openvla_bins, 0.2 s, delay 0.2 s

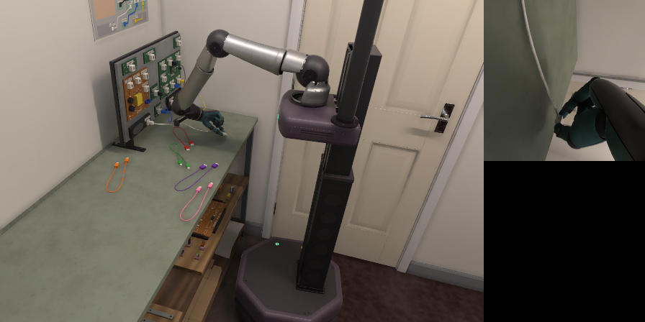R -95 -134 1667, 67 72 18, 33 -51 80, 1, tips 14 35 124, 16 59 125, 7 44 68, -10 40 60, -21 40 55. Base. Camera 1667, 7 -84 -53

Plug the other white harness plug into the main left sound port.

128 119 119 120 119 118 0 129 133 126 129 122 126 128 129 126 127 129 126 128 128 127 128 128 128
